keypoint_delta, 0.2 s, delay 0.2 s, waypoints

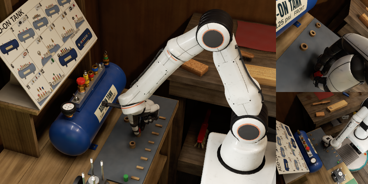R 9 1210 1262, 0 100 0, 32 0 95, 11, tips 21 48 176, 34 82 178, 9 79 177, -14 57 93, -30 56 84. Base. Camera 1263, 0 63 78, 100 -1 0

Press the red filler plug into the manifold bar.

R500460500504500511496500489t501507499i499494499m500497499r500500493l501501493 B500500500
